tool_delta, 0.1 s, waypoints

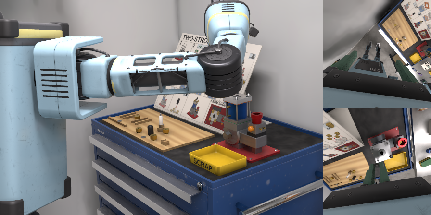R 160 358 1398, -1 100 1, 45 1 -89, 14. L -305 80 1587, 0 100 0, 93 0 -38, 110. Base. Camera 558, -2 29 96, 100 6 0

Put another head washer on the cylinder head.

R501502511500500501492 L500499500500500500500 B499499500
